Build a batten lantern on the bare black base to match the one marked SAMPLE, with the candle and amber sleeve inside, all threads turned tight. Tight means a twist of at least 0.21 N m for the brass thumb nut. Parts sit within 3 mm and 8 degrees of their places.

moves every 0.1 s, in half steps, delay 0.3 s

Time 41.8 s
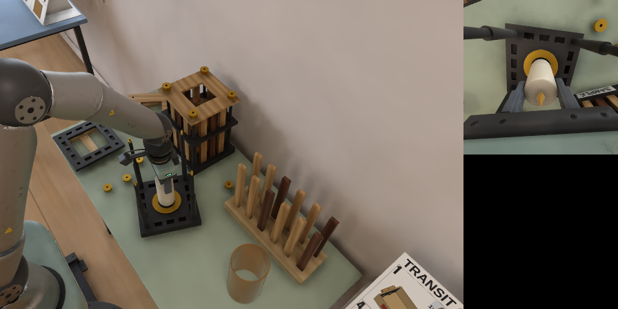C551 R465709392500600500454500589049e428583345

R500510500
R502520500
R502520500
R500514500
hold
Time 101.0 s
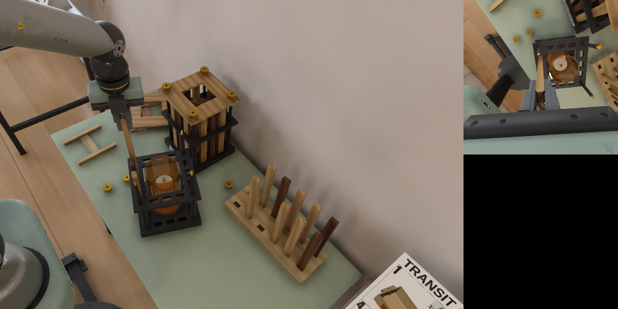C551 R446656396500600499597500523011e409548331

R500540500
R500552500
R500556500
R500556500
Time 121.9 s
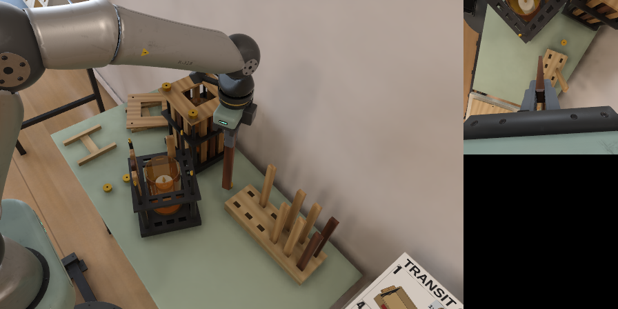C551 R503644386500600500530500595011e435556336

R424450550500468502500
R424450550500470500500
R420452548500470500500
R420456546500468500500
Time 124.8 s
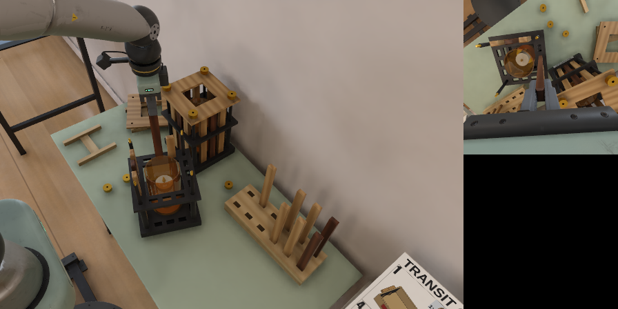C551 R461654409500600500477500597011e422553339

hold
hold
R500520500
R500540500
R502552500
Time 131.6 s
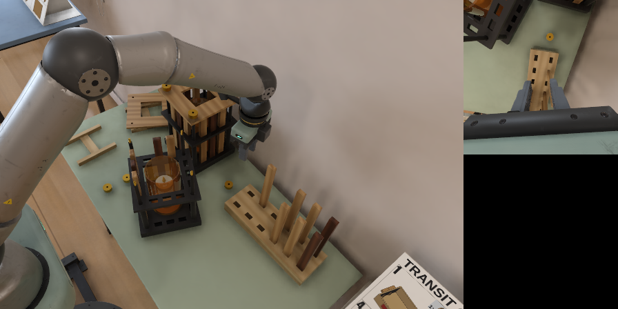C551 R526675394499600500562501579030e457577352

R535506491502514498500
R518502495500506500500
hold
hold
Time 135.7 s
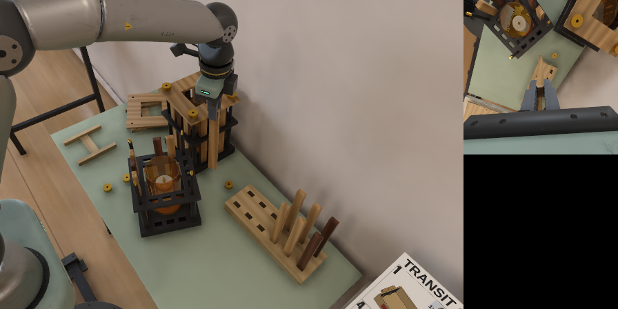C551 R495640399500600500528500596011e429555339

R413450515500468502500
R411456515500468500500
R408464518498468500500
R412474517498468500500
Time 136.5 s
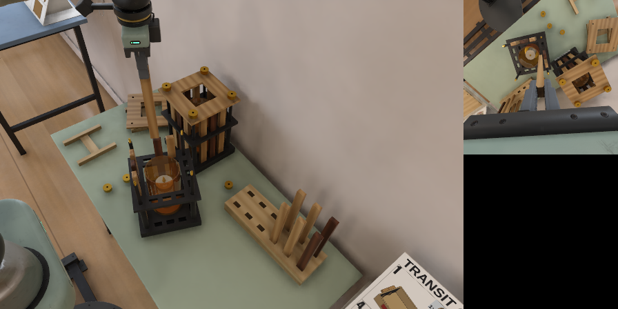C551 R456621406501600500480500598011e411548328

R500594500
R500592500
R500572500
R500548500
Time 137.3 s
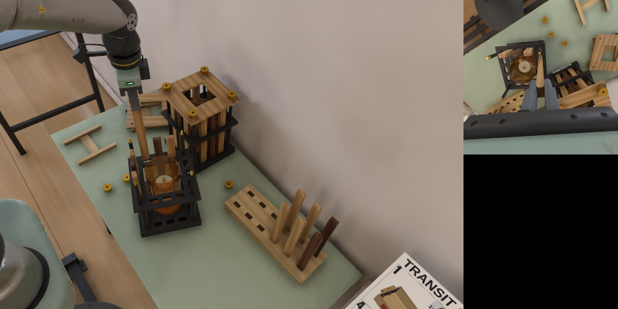C551 R451649407500600500474500597011e415550335

R502524498501502494500
R502528500501502494500
R504524499501502492500
R504516499
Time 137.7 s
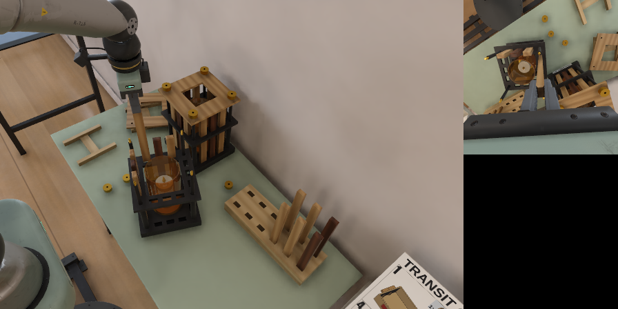C551 R451651407502600500475500597011e415550335

hold
hold
R508500501501500492500
R510500503501502490500
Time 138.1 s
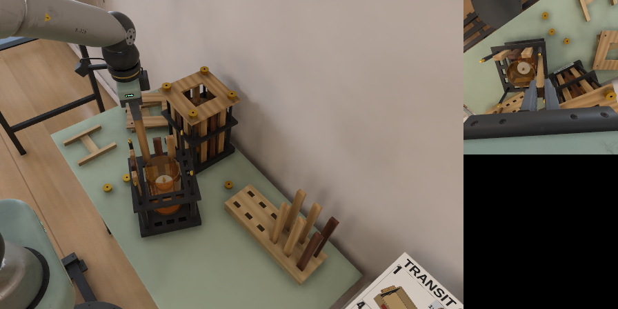C551 R451655407504600501475500597011e415550336

R508500501
R506500501501500494500
R504500499
hold
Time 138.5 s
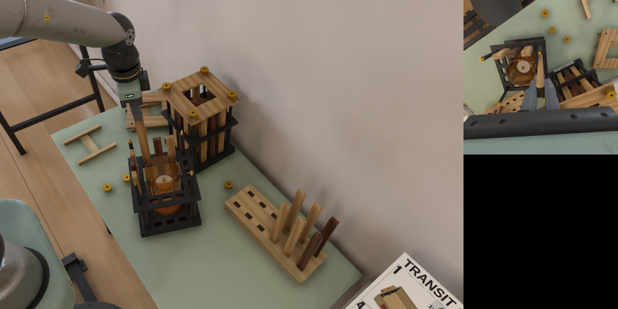C551 R452656407506600501476501597011e415550337

hold
R504504501
R506508501501500494500
R506512501
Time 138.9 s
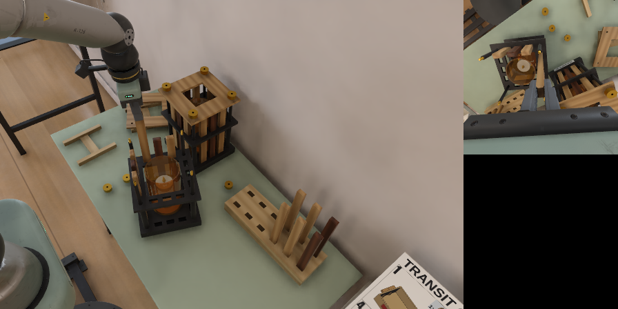C551 R452656407506600501476501597011e415550336

R504510499
R506510499499500494500
R506510501
R504512501
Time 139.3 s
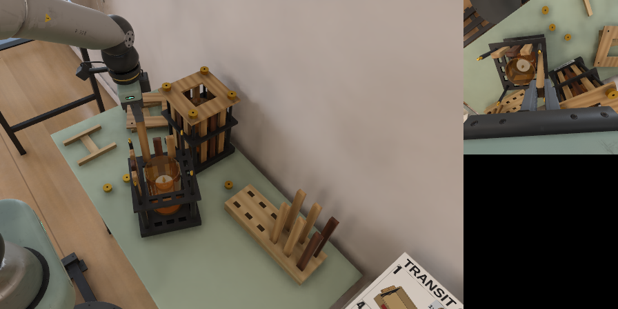C551 R453658407507600501476501597011e416551337

R504510499
R504510499
R504512499
R504508499
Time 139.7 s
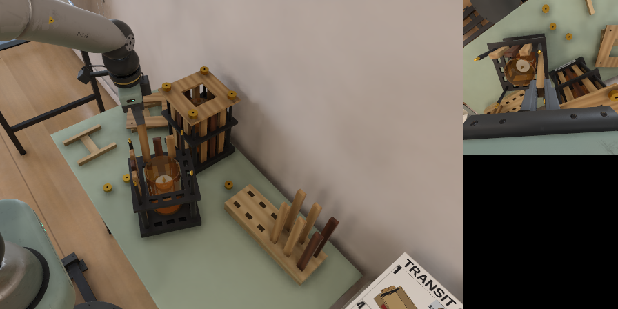C551 R453660407508600501476501597011e416551339

hold
hold
R504486499
R504474499
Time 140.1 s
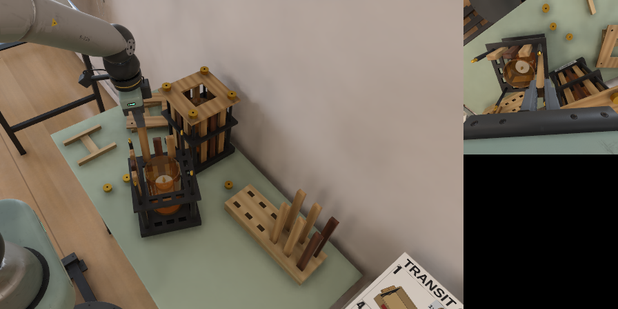C551 R453662407508600501476501597011e417552339

R504468499
R504472499
R502482500
hold
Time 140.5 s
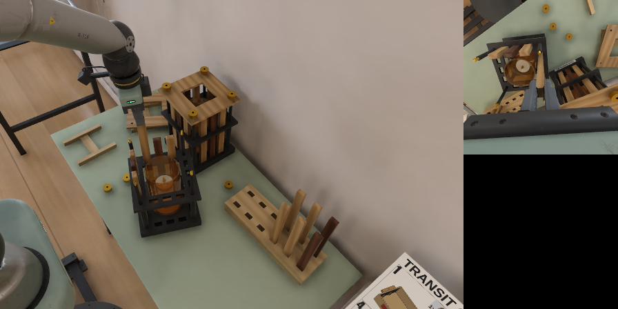C551 R453659407508600501476501597011e416551338

hold
hold
R504502499
R504506499501500496500
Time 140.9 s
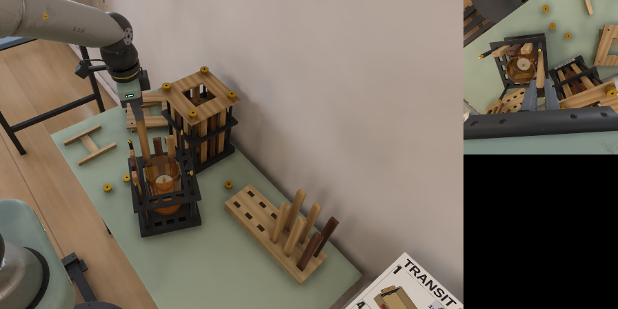C551 R453656407508600501476501597011e415550337

R504510499
R504512499501500494500
R504512499
R504510499
R504510499
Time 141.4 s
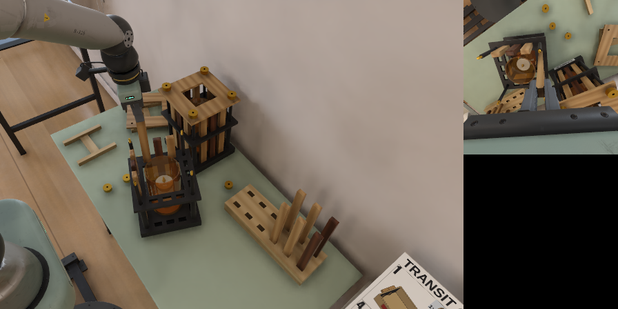C551 R453658407509600501475501597011e415550337

R504512499
R504512501
R504512501
R504510499
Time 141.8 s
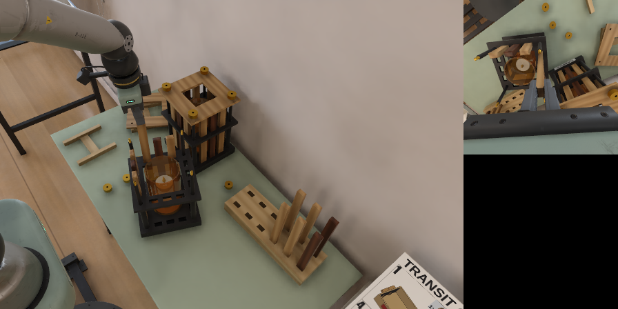C551 R453660407509600502475501597011e416551338

hold
hold
R504520499
R504542499
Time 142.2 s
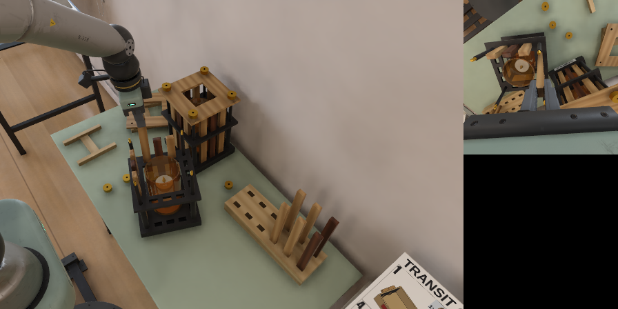C551 R453662407509600502475500597011e416551339

R504554499e518514526
R504556499e520516529
R506556499
R506558499
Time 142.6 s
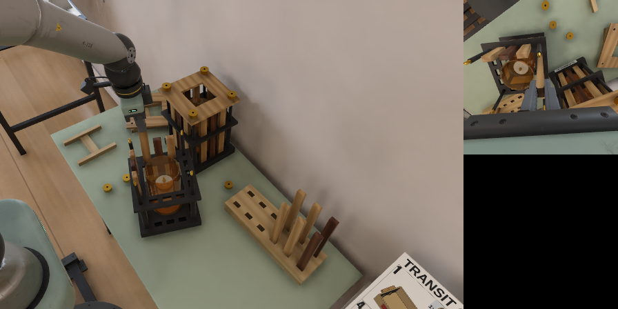C551 R453669407509600502475501597011e419553342

R506558499
R506558499499502494500
R506552499
R506564497
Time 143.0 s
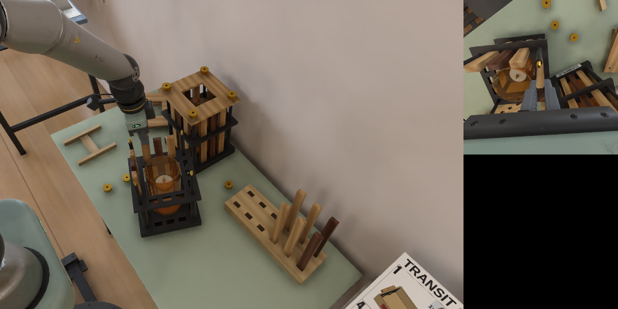C551 R453682407509600502475500597011e423557349

R504558497
R499542496
hold
hold
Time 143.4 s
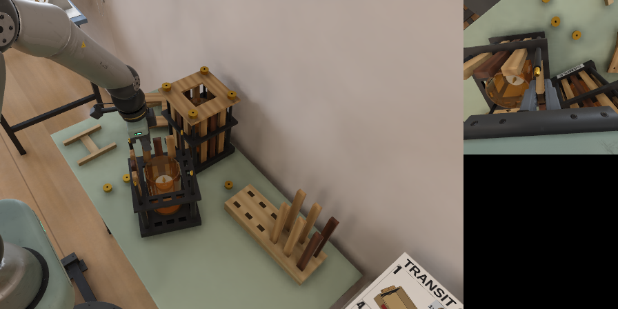C551 R454687407512599503476500597012e424559353

R497534494
R497540494
R497544496
R497546496
R497544494
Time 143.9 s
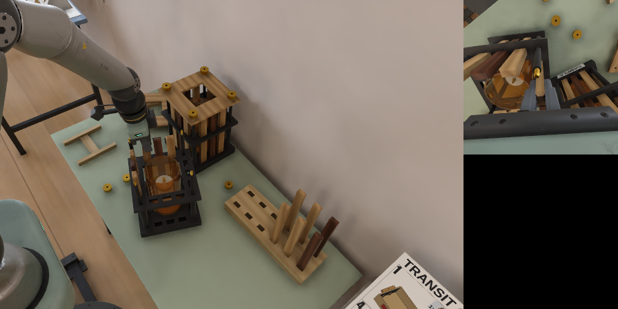C551 R454687407512599503476500597012e424560354

R500500502500500500500
hold
hold
hold
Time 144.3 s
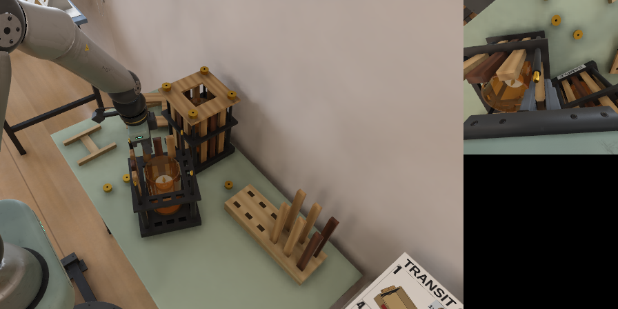C551 R455689408513599503476500597011e424560354

hold
hold
R500496500
R500494500500500500500
R498498498
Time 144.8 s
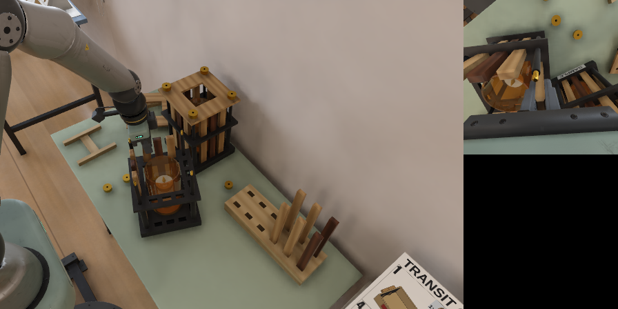C551 R455689408512599502476501597011e424560354

R496506499498500502500
R493510497
R493510497499500504500
R491512495
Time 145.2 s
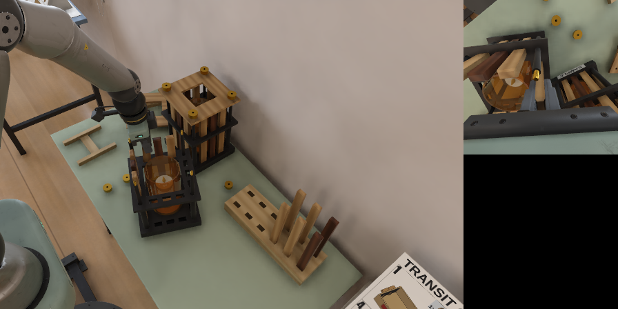C551 R454689407512599502476501597011e424560354

R489514496
R489516496
hold
hold
R489518496497500507500
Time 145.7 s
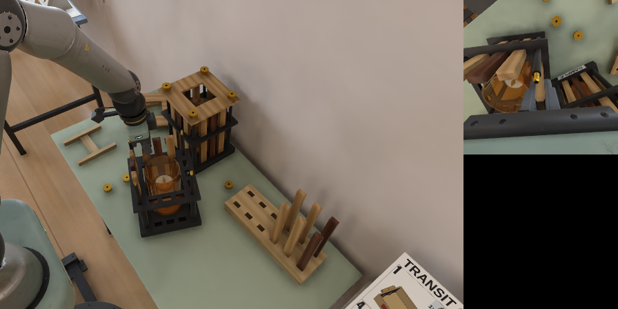C551 R454689407512599502476501597011e424560355

R489522496
R489528496
R500500502500500500500
hold
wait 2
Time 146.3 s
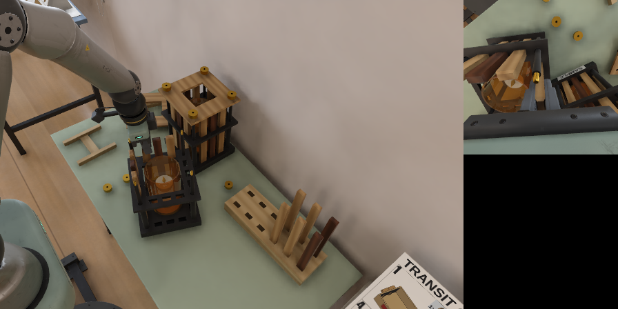C551 R454689408512599502476501597011e424560354

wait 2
R498498498
R498496498
R498500498498500502500
R497508496
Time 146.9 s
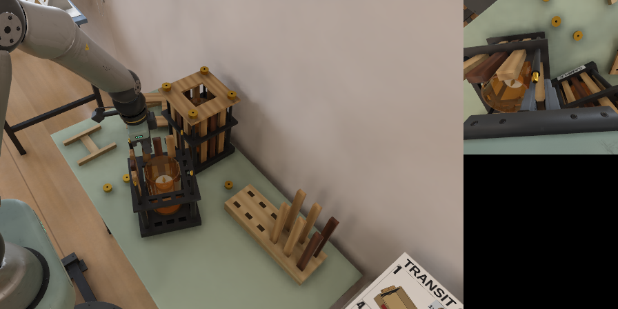C551 R454689408512599502476501597011e424560354

R495512495499500504500
R493514495497500505500
R493516495497500505500
hold
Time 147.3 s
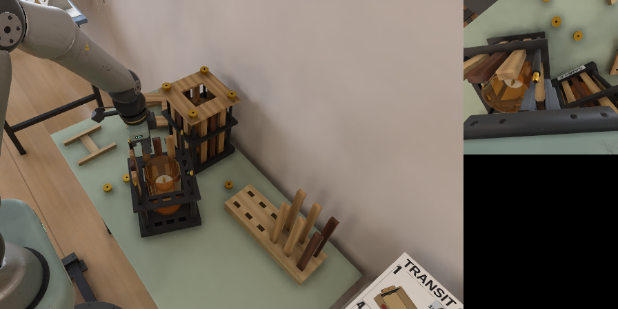C551 R454689407512599503476500597011e424560354

hold
R493518495
R493522495
R493528495
R500500502500500500500
hold
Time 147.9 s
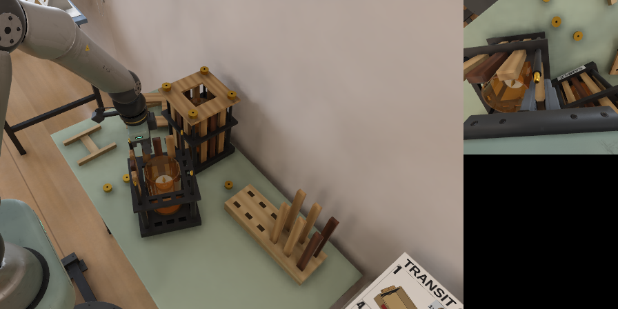C551 R454689407512599503476500597011e425560355

R500502500
hold
hold
hold
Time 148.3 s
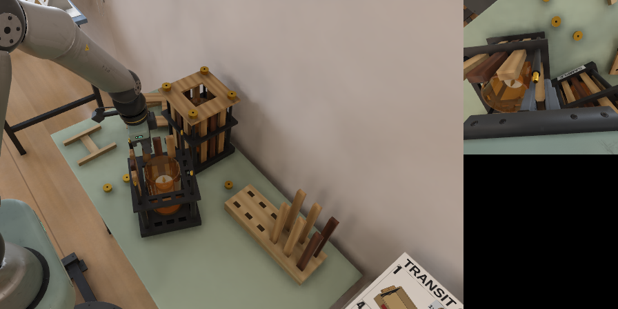C551 R454689408512599503476500597011e424560354

R498498500
R498494498
R498498498498500502500
R493504497
R492508497
R489510496497500505500
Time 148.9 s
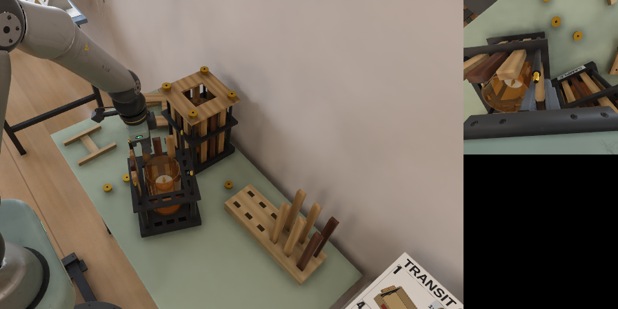C551 R454689407512599503476500597011e424560354

R489512494
R487516494497500507500
hold
R487516494
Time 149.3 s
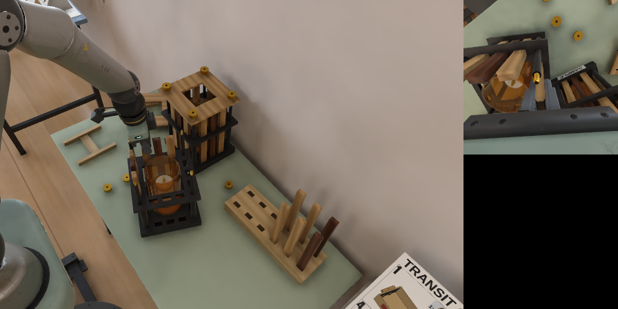C551 R454689407512599502476500597011e424560355

hold
hold
R487518494
R487524494
R487528494
R500500500500500500500
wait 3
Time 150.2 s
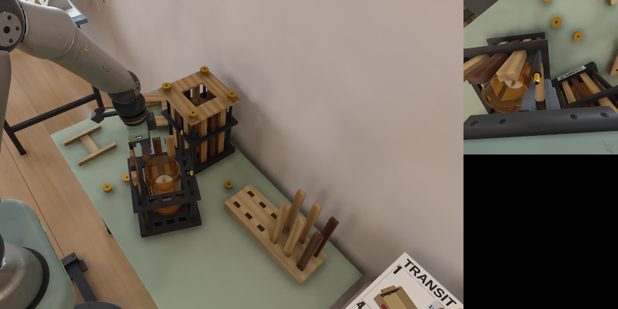C551 R454689407512599503476500597011e424560354

hold
hold
R500498500
R500496500498500502500
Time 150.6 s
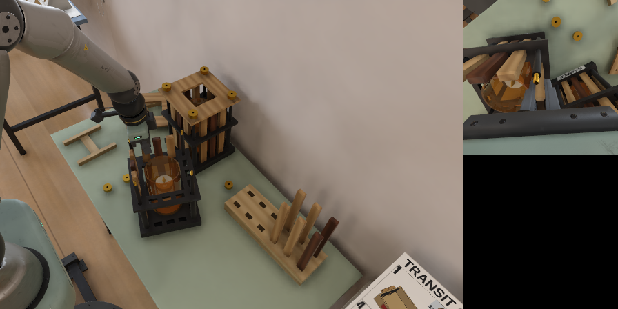C551 R454689407512599503476500597011e424560354

R498500498
R498508498498500502500
R498512498496500503500
R497514496497500505500
hold
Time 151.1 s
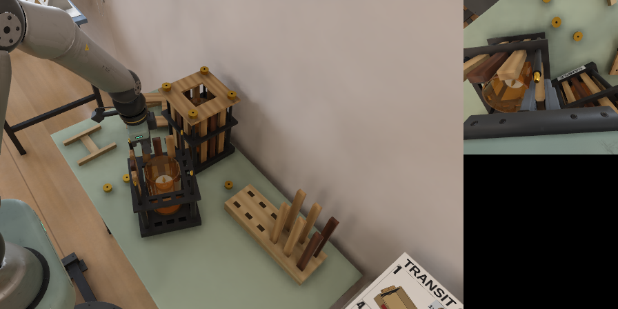C551 R454689407511599502476501597011e424560354

R495516497
hold
hold
hold
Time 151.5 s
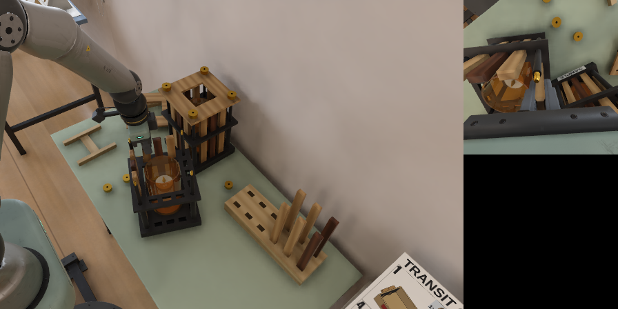C551 R454689407511599502476501597011e425560355

R495520497
R495524497
R500500502500500500500
R498500498498500502500
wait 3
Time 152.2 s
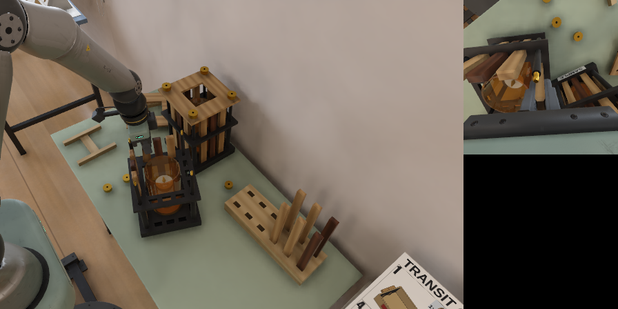C551 R454689408511599502476501597011e425560354

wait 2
R497500496
R495498495498500498500
R495498495499500496500
R493498497499500496500
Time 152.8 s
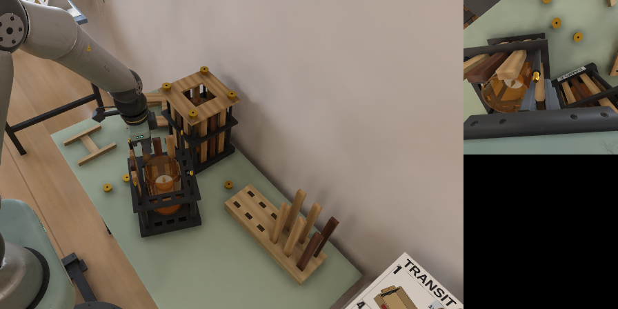C551 R454689407510599502476501597011e425560354

R495498497499500496500
R493498497499500496500
R495502497499500496500
R495506497500500498500
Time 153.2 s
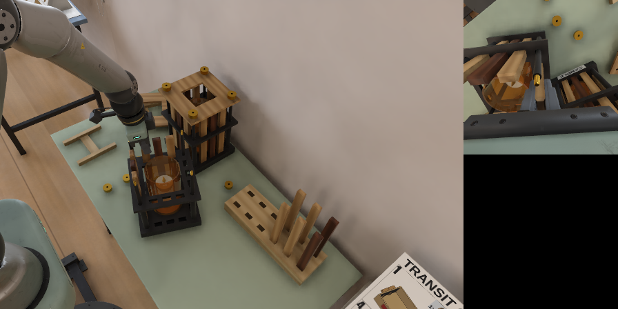C551 R453689407515599503476501597011e422560355

R497512496
R497512496
R497514496
R497510496
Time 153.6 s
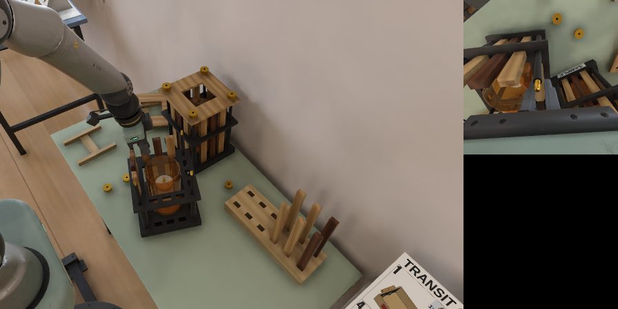C551 R453690407518598504475500597011e420560356

hold
R498500498498500500500
hold
hold
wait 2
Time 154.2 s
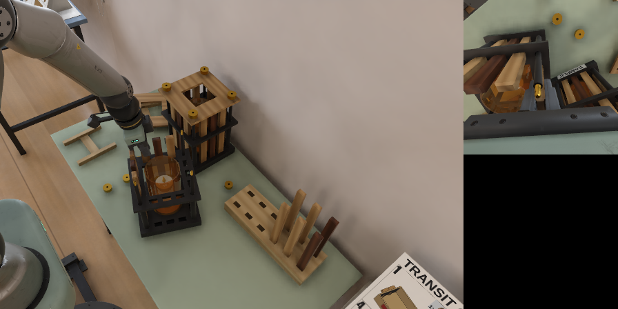C551 R453691407518598504475500597011e420560357

hold
R497500496498502500511
hold
R500500500498500500500
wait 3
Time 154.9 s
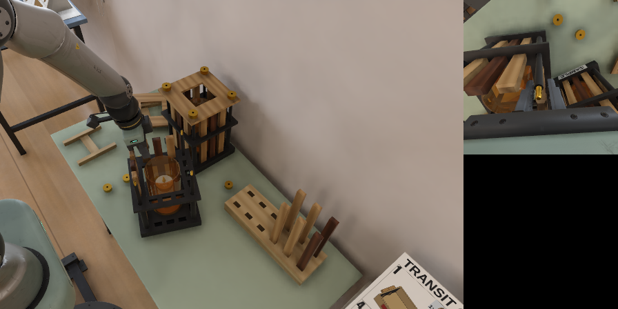C551 R453691407518598503476501597022e420560357

hold
hold
R500488500
R500470500
R500446500
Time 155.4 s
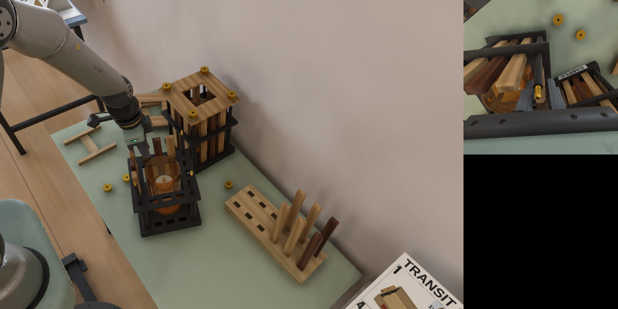C551 R453692407518598503476501597022e420560357

R500424500
R510418497500504502508
R527432488500508502500
R549452477501516504500
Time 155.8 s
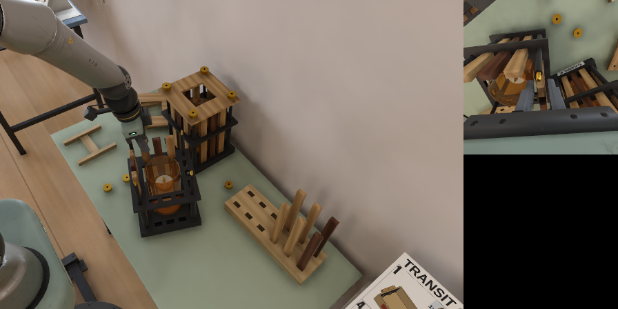C551 R453680407518598503476501597022e418556349

R574470465503526506500
R591482456503530506500
R596490452503532506500
R596492452503532506500
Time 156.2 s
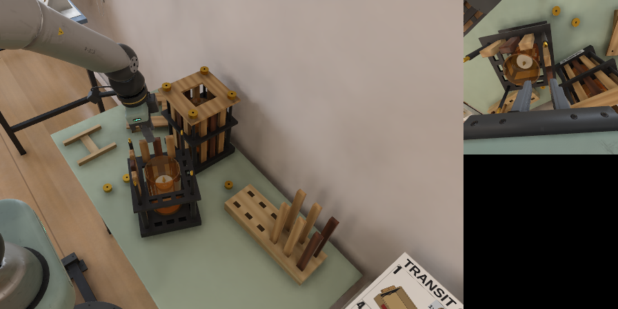C551 R463668402515599502488499599030e418552341

R596494454503532506500
R594498454503532506500
R594502452503532504500
R594506452501532504500
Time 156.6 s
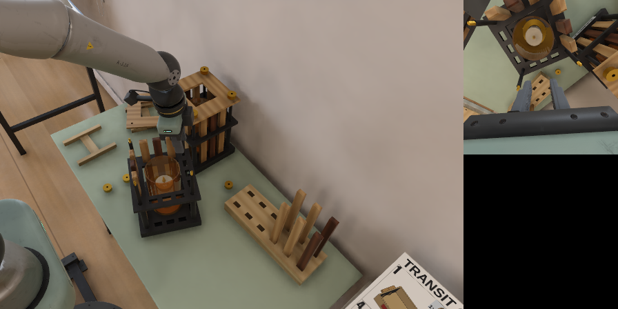C551 R485666391511599502513497599030e426554339

R594512454501532506500
R594518454501532506500
R594520452501530504500
R594520454501530504500
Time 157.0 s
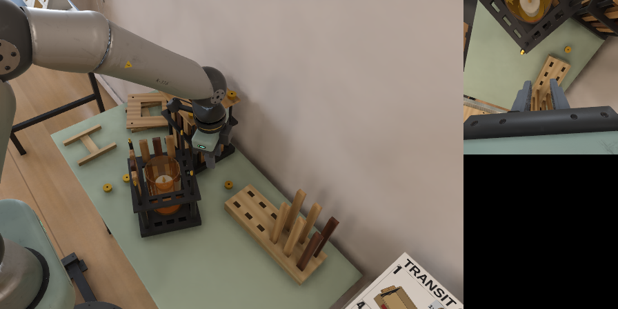C551 R506668381507600501537497593030e438559340

R592522454501532504500
R592522454501532504500
R590520454499530504500
R577518460498526502500
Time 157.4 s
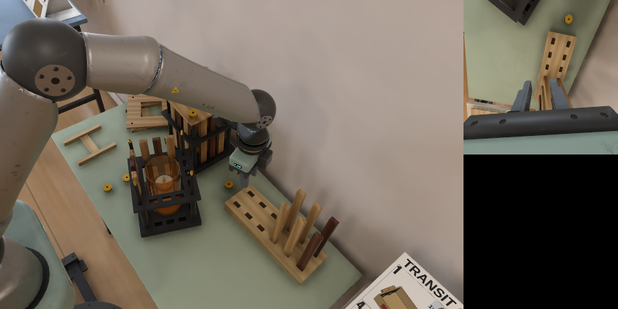C551 R526672370503600500559499581030e452568342

R556514471500520500500
R534508483500512500500
hold
hold
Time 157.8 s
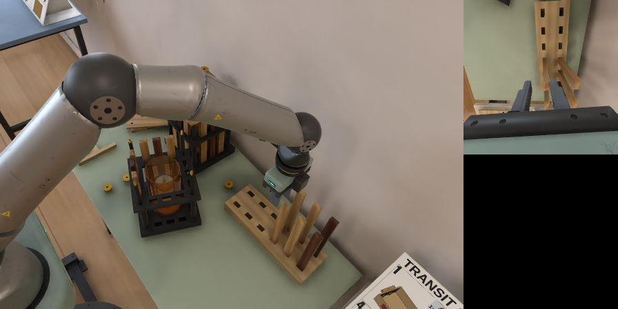C551 R543676361500600499574501568030e464579341

hold
hold
R503516504502500500500
R505534505
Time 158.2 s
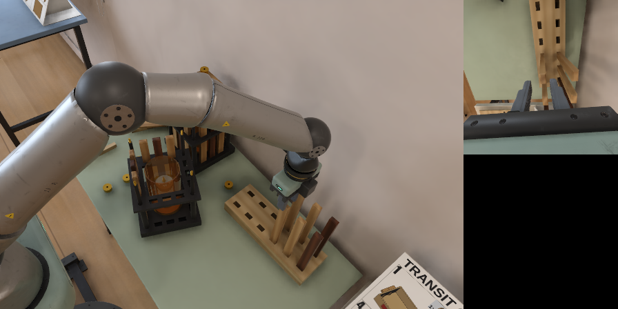C551 R545677360500600499575501566030e465580341

R505548503
R502552502
R500544500
R500532502
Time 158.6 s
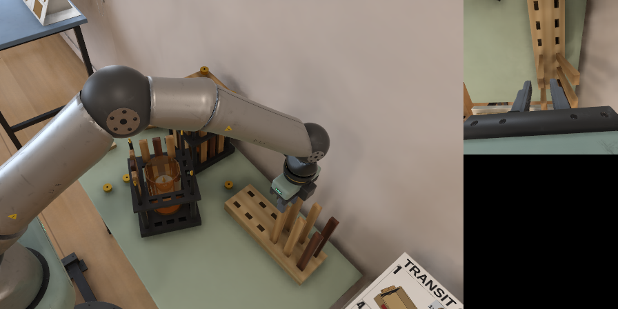C551 R546683361500600500575500566030e468583342

R498516500
hold
hold
R500500500502498500470
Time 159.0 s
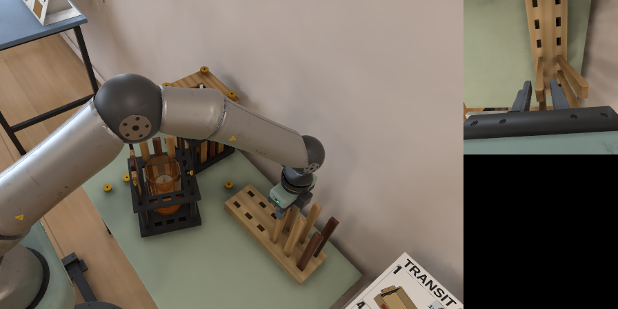C551 R546690361500600500575501566030e470586343

hold
R500500500500500500500
hold
hold
